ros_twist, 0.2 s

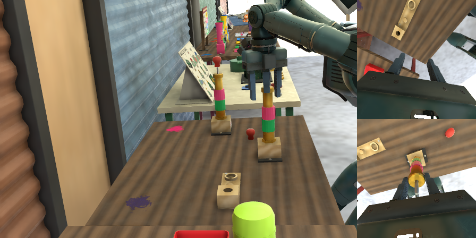R 347 -26 973, -1 1 -100, -7 -100 -1, 42. L 356 301 1035, 1 0 -100, -94 -34 -1, 58. Base. Camera 362 1486 1339, 19 -94 -29, -98 -17 -10

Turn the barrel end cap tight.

right_twist: {linear: {x: 0.000, y: -0.003, z: -0.001}, angular: {x: -0.01, y: -0.03, z: -2.18}}
right_gripper: {position: 0.032}
left_twist: {linear: {x: 0.000, y: 0.000, z: 0.000}, angular: {x: 0.00, y: 0.00, z: 0.00}}
left_gripper: {position: 0.058}
cmd_vel: {linear: {x: 0.000, y: 0.000}, angular: {z: 0.00}}
